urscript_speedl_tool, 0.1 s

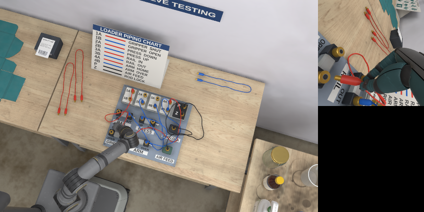R -163 1839 441, 19 93 32, -85 -1 52, 0, tips 13 34 106, 14 46 106, 5 37 54. Base. Camera 1957, 2 96 29, 100 -2 0

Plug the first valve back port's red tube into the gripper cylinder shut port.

speedl(in_tool([0.003, 0.006, 0.006, 0.00, 0.00, 0.00]), a=5)
rq_move(255)
set_thumb([0.000, 0.000, 0.000])
set_index([0.000, 0.000, 0.000])
set_middle([0.000, 0.000, 0.000])
set_base([0.000, 0.000, 0.00])
